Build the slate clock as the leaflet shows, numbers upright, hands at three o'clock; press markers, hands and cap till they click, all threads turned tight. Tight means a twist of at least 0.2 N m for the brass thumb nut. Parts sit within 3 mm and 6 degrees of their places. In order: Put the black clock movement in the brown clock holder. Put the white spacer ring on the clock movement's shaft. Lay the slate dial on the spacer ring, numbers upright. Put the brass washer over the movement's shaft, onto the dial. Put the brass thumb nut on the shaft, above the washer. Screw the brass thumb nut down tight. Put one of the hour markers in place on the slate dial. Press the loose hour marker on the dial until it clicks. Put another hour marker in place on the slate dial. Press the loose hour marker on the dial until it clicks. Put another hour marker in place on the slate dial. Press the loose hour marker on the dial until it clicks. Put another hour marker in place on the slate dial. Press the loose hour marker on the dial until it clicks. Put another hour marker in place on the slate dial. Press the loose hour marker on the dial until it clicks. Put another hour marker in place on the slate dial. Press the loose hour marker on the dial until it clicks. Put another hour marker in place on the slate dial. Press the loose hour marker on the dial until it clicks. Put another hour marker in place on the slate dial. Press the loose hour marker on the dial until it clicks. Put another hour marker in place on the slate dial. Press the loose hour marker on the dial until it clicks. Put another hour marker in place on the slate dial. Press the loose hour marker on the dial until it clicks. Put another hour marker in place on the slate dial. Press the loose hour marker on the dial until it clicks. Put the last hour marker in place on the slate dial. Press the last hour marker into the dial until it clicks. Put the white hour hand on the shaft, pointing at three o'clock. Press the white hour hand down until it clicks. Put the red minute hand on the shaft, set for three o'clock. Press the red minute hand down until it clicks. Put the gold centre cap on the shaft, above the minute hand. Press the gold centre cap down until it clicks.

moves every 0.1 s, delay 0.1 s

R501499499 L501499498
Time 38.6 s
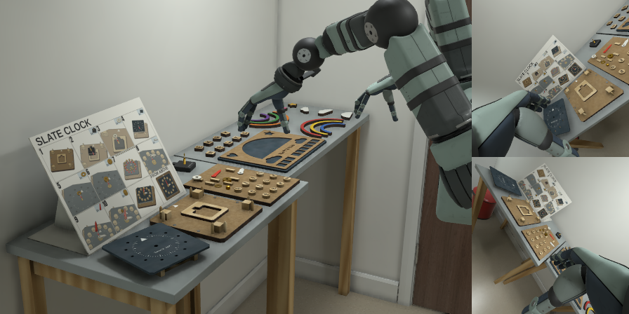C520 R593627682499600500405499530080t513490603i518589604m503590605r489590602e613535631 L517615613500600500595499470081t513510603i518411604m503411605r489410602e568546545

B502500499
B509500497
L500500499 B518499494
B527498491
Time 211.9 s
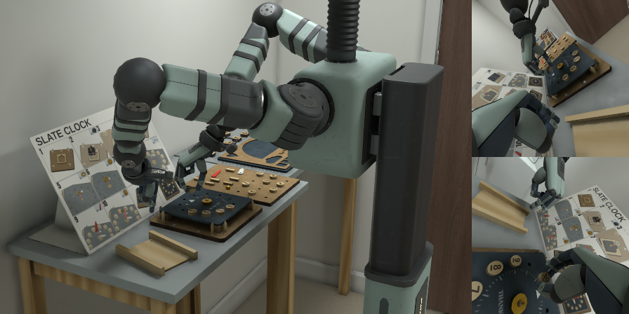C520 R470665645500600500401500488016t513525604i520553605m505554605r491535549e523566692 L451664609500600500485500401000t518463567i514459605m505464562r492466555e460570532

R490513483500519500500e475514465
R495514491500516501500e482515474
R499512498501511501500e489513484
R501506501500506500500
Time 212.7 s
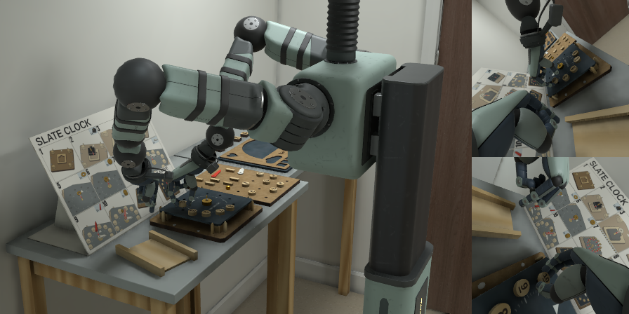C520 R466671639500600500401500517016t513525604i520553605m505554605r491535549e511572675 L451664609500600500485500401000t518463567i514459605m505464562r492466555e460570532

R501500501
L502499501
L502499502
hold
hold
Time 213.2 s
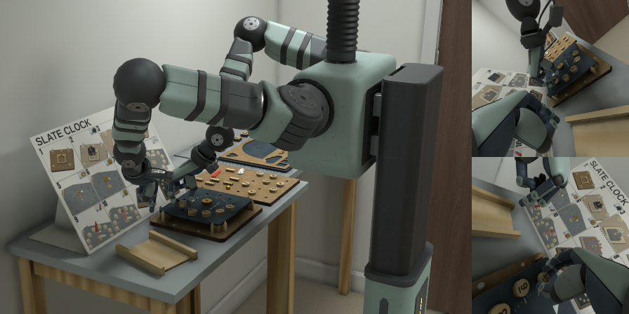C520 R466671639500600500401500516016t513525604i520553605m505554605r491535549e511572676 L451663609500600500485500401000t518463567i514459605m505464562r492466555e460570533

hold
R502501500
R502504500499501501500
R502505500
R501504500
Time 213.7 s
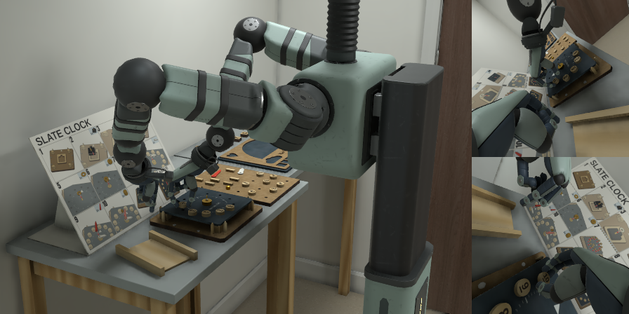C520 R466672639500600500401500517016t513525604i520553605m505554605r491535549e511573676 L451664609500600500485500401000t518463567i514459605m505464562r492466555e460570533

R501503500
R502501500
hold
hold
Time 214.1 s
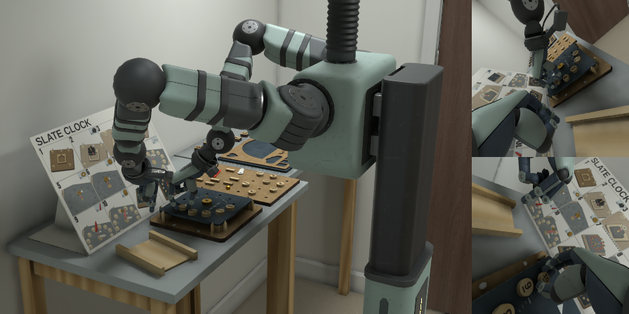C520 R466674639500600499402500517016t513525604i520553605m505554605r491535549e510574675 L451664609500600500485500401000t518463567i514459605m505464562r492466555e460570533

R501501500
R501502500t500503500i500498500
Rt500501500i500499500m500499500
Rt500500499i500501500m500501500
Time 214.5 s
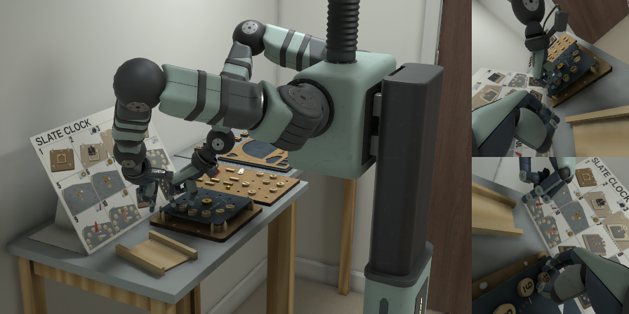C520 R466674639500600499402500517016t513524604i520553605m505554605r491535549e510574675 L451663609500600500485500401000t518463567i514459605m505464562r492466555e460570533

Rt500500499
Rt500499500i500502500m500501500
Ri500502500m500502500
Rt500498500i500503500m500503500
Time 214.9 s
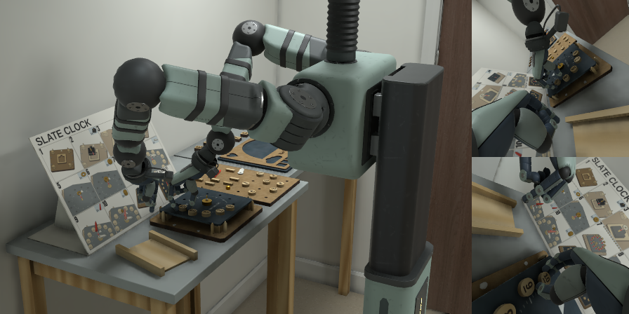C520 R466674639500600499402500517019t513523604i520554605m505555605r491535549e510574675 L451664609500600500485500401000t518463567i514459605m505464562r492466555e460570533

hold
Rt500498500m500501500
R502496500
R502491500t500499500i500502500m500502500 L502499501
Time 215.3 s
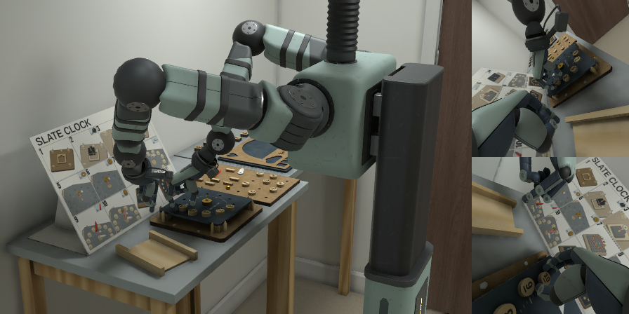C520 R466674639500600499402500517022t513521604i520556605m505557605r491535549e510574675 L451664609500600500485500401000t518463567i514459605m505464562r492466555e460570533

R502486501500499500500t500498500i500503500m500503500r500499502 L505499507
R504483502500498500500t500497500i500503500r500499504 L509499515
R510481508500495500500t500498501i500503501r500499504 L513499522
R519482515500492500500t500498501r500499504 L517499528
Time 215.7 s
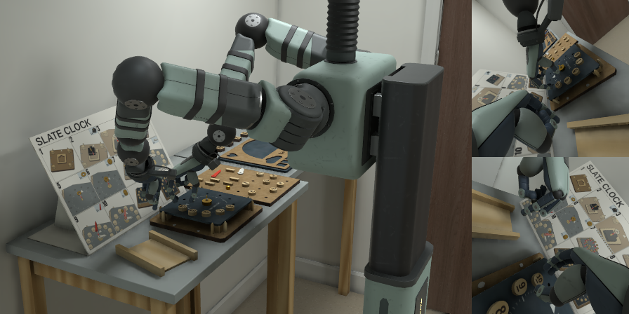C520 R467668639500600499401500515027t513519604i520559605m505560605r491534552e512570676 L453663613500600500485500401000t518463567i514459605m505464562r492466555e459570535

R530488523499491500500 L521499535e493502531
R538495528499491500500 L523499540e494502537
R541499532500491500500 L522500539e495503537
R541500531500491500500r501500501 L519501534
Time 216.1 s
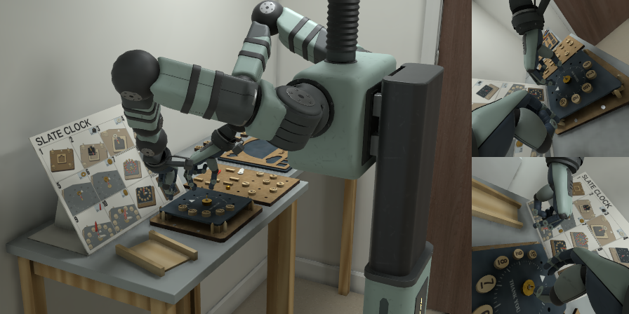C520 R480664650500600499400500501030t512518605i520561606m505560605r491534555e522564691 L462664629500600500485500401000t518463567i514459605m505464562r492466555e456569549

R541499530500490500500e553510549 L515505525
R541500530500490499500e563515548 L510508516
R541500530500490499500 L506505508
R540499530500490500500
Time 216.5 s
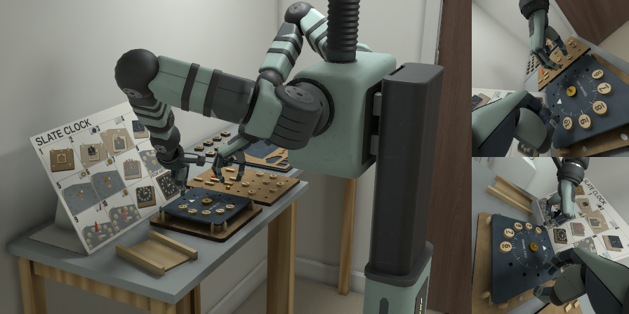C520 R498664664500600499401500487030t512518605i520561606m505560605r492534555e545567712 L467666639500600500485500401000t518463567i514459605m505464562r492466555e455572561

R540499530500491500500
R540500529500491500500
R535502525500491500500
R530503522500493500500e567536493
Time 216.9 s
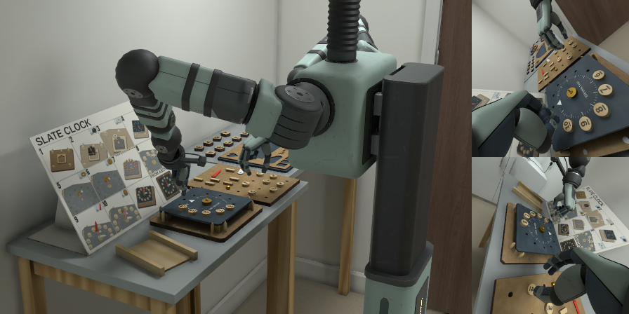C520 R515664678500600499404499474030t512518605i520561606m505560605r492534555e582576722 L467666639500600500485500401000t518463567i514459605m505464562r492466555e455572561

R526507519501493499500e559547488
R520516513500492499500e537542488
R514522509500491499500
R507522504501492500500
